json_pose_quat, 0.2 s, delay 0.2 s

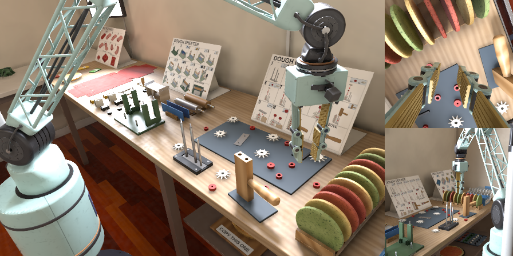R 603 -663 170, -2 1 -100, -82 58 2, 36. Camera -23 -1017 672, 50 71 -50, 76 -63 -13
{"arm": {"position": [0.603, -0.663, 0.170], "rotation": [0.006, 0.461, -0.888, -0.009], "gripper": 0.036}}

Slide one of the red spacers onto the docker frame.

{"arm": {"position": [0.663, -0.666, 0.090], "rotation": [-0.001, 0.555, -0.832, -0.001]}}
